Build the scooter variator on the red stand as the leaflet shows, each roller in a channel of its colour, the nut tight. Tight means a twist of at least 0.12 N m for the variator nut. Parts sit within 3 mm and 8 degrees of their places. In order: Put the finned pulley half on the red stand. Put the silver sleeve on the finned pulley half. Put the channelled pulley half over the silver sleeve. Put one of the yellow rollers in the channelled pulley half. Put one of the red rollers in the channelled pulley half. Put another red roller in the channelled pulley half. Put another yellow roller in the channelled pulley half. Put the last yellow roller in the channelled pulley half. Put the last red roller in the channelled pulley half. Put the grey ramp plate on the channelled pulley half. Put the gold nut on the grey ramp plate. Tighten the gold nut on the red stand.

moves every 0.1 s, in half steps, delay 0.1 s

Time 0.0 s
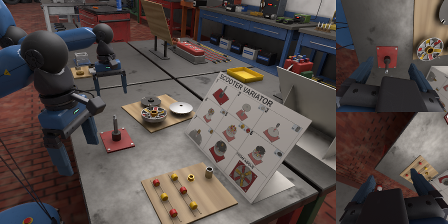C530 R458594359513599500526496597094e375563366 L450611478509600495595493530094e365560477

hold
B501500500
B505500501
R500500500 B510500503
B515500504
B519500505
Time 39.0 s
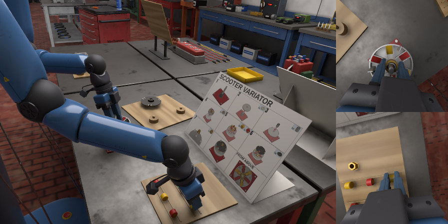C530 R528648376533593516543500410014e433568377 L457632457528596490464500407033e365574489

hold
R499492502 L500492500
R498472503 L500474500
R490452513500504500500 L499454502
R472438534499508502500 L501434506498498499500
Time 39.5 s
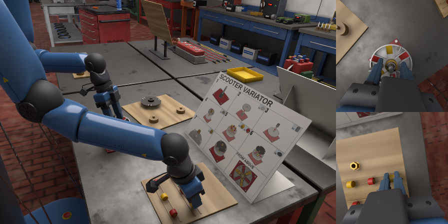C530 R528644377533593515543500410014e430570378 L457628457528596490464500407046e364574489

R457434553499512502500 L506432522498492499503
R452434564500514503500 L519458557500480500500
R448440568500514503500 L533486585501472498504
R446450572499514504500 L539500595501468498500
R442462576499514504500 L537506596501468498500
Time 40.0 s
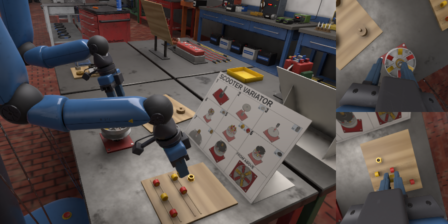C530 R515626392533594510531500405014e415574382 L462617471530595494480500402050e367575487

R440474580500514503500 L536508598501468498500
R436484582502514504500 L538508599501466498503
R434490583502514504500 L536508598501466498500
R436494584500514503500 L536506598501466498500
R437494583499514504500 L536506598501468498500
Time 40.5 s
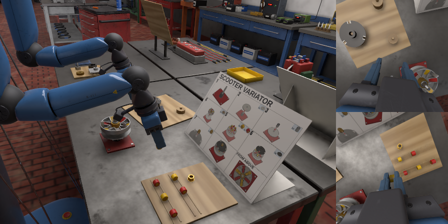C530 R499621412531595506519500402014e406575383 L471619496531595502509500400053e374575486

R434494583499514504500 L536508598502468497504
R436492584500514503500 L537508596502466497500
R436492584502514504500 L535510597501466498500
R436492584502514504500 L535516597501468498500
R436494584499512504500 L530528586501472498503
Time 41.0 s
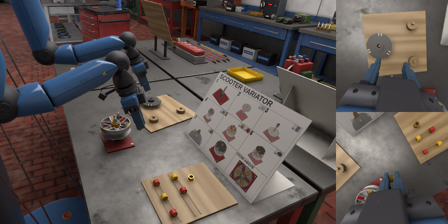C530 R480619438529596501504500400014e404575385 L482622525530594514542500409057e390573492

R437494583499512504500 L523548563501478498500
R442502574502512504500 L514560538501486498500
R455522556502510504500 L507552518
R473538535500506503500 L500532503
R488540516 L500514497
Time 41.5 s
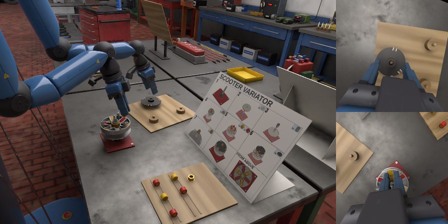C530 R466620456527596498494500400014e407574391 L486633538529594518554499416060e396571495

R496530505
R500514500
hold
R500500500
hold
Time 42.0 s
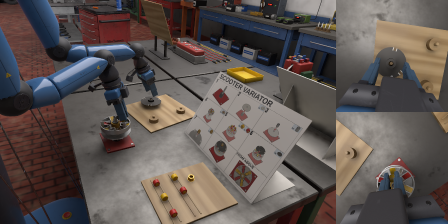C530 R464627458526597498493500400014e407574392 L486635538529594518554499416060e396571495

R500502497
R500510497
R500518497
R500518497
R500514497
R500512500
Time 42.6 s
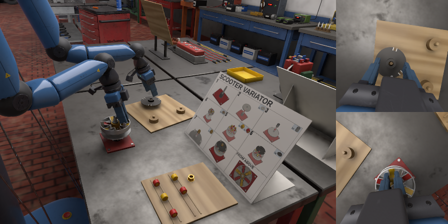C530 R464630457526597498493500400014e406574391 L486635537529594518554499416060e396571495

R500512500500498500510
R500506500500498500504
hold
hold
hold
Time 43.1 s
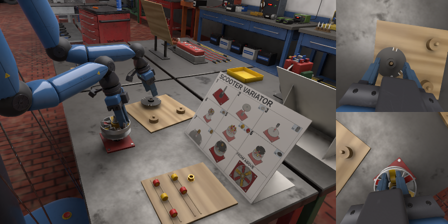C530 R464632457526597498494500400024e406574391 L486635538529594518554499416060e396571495

hold
hold
hold
hold
R500482500
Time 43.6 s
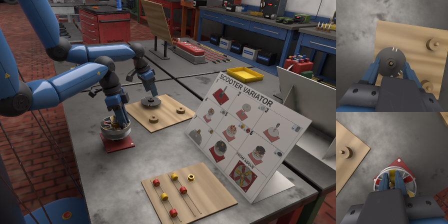C530 R465632457526597498494500400018e406574391 L486635537529594518554499416060e396571495

R500462500
R501446498
R504442491500500500503
R520458457500494500500
R538482421501488498506
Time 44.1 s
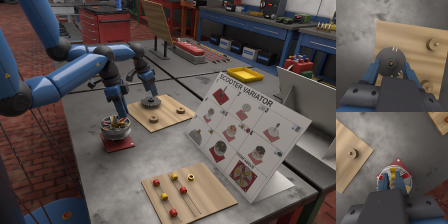C530 R466620456526597499494500400018e406574389 L486635538529594518554499416060e396571495

R548500401500486497500
R553512394500484497504
R555516391501484496500
R555516391501484496503
R554516393499484494500
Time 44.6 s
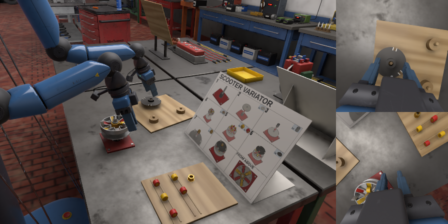C530 R479622427528596504509502400031e397575379 L486635537529594518554499416060e396571495

R553518394498484496504
R554518393498484496500
R555516391501484496503
R553516390501484496500
R555516391498484496504
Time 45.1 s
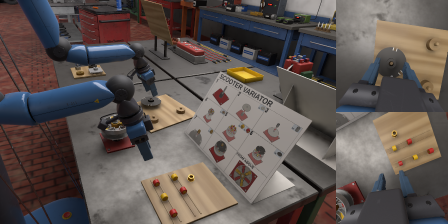C530 R494626398530595510525502403038e398575381 L486635538529594518554499416060e396571495

R554516393498484496500
R553518394501484496500
R547532412500486497500
R537546435497490498500
R522546464
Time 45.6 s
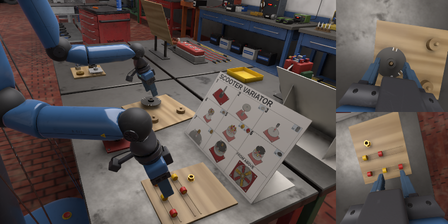C530 R508633371531594514539501408042e412574378 L486635537529594518554499416060e396571495

R511536488498498499503
R503520500 L499500502500498500500
hold
hold
R500500500500500500503
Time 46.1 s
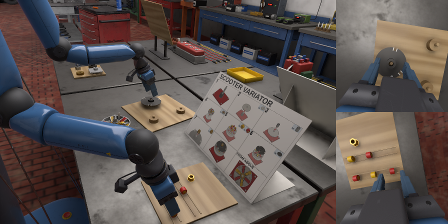C530 R510640368531594514540500408044e414574378 L486635538529594518555499416060e396571495

hold
hold
hold
R506512505500502500490
R512524507500502500486
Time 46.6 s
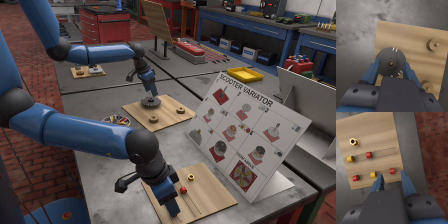C530 R510640368531594514540500408038e415574378 L486635538529594518555500416060e396571495

R514526505
R510524503500502500497
R508522503
R506516502
R503508502
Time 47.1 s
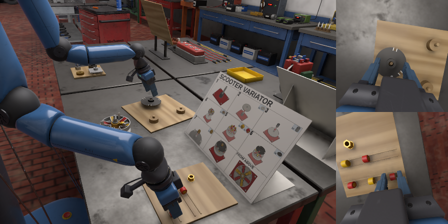C530 R513647369531594514539500408028e419573377 L486635538529594518555500416060e396571495

R502502501
R500500500
hold
R500500500500500500482
hold
R500500500
hold
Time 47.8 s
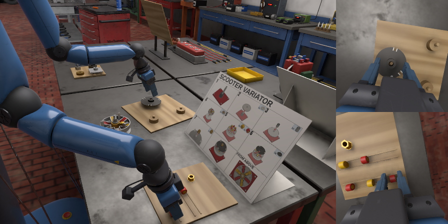C530 R513648369531594513539500408028e419573377 L486635538529594518555500416060e396571495

hold
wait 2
R500500500500500500496
R500500500501500498505
hold
R498500499500500500500
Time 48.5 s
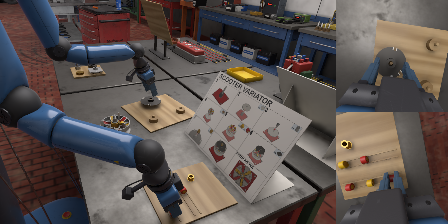C530 R513648369532594514539500408014e419573377 L486635538529594518555500416060e396571495

hold
hold
hold
R498476503
R494454511500498500500
R482440534499492502500
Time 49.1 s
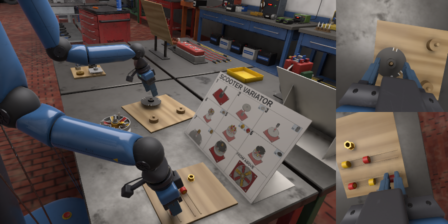C530 R513643370532594514539500408014e417573378 L486635538529594518555500416060e396571495

R468434559499486502500
R460432573499484502500
R456438577499484502500
R454448583500484503500
R452458589499484504500
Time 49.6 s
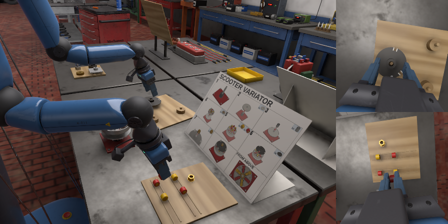C530 R502626390528594516552499414014e405575381 L486635538529594518555500416060e396571495

R450470593498482503500
R447480596500482503500
R446488597500484503500
R446492597500484503500
R446492597500484503500
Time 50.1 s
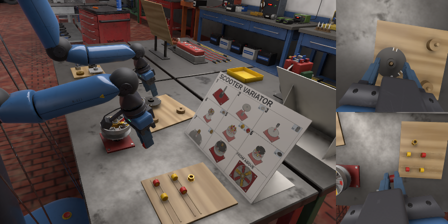C530 R488620416523595518564499423014e399575381 L486635538529594518555500416060e396571495

R446492597500484503500
R446494597500484503500
R446494597499484502500
R446492597499482502500
R446492597499482504500
